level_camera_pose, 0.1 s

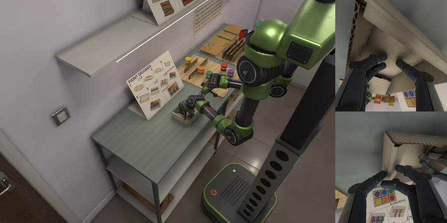R 181 1142 1163, -50 87 -1, -40 -24 -88, 3, tips 0 -19 145, 12 16 147, -12 -14 126. L 102 1180 1064, 11 92 36, -98 5 17, 19, tips 0 19 146, 12 -16 145, -12 -18 147. Base. Camera 2062, -1 74 68, 100 2 0
R545785541450587499460476412003t500500500i500500500m500500500 L526795516511592536402505517019t500500500i500500500m500500500 B500500500

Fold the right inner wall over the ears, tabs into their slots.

R545786541452588503468486406000t500502500i500498500m500499498 L526799516510592537401505516030i500479508
